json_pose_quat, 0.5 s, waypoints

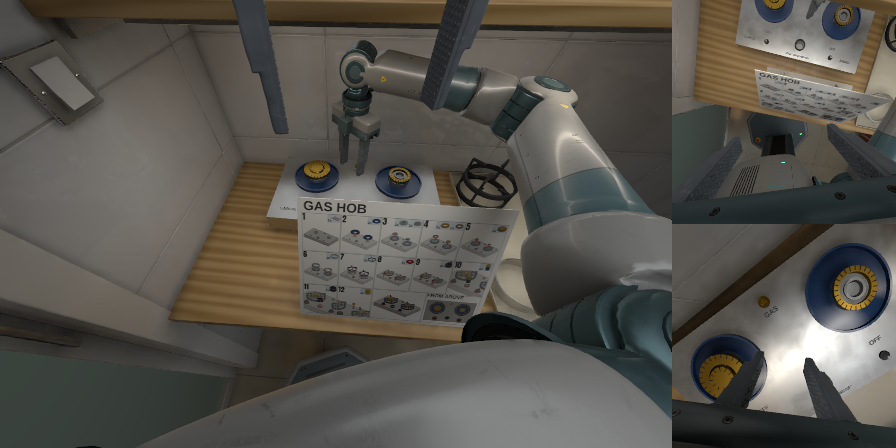R 638 -217 149, 1 0 -100, -91 -42 -1, 60. L 309 -96 495, -1 -1 -100, 0 -100 1, 128. Base. Camera 127 -22 584, 57 -16 -80, -27 -96 0
{"right": {"position": [0.638, -0.217, 0.149], "rotation": [0.002, -0.844, 0.537, -0.004], "gripper": 0.060}, "left": {"position": [0.309, -0.096, 0.495], "rotation": [0.003, 1.000, 0.000, -0.003], "gripper": 0.128}, "base": [0.000, 0.000, 0.000]}

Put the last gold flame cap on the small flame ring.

{"right": {"position": [0.514, -0.391, 0.138], "rotation": [-0.001, -0.844, 0.536, 0.000]}, "left": {"position": [0.309, -0.095, 0.495], "rotation": [0.003, 1.000, 0.000, -0.002]}}
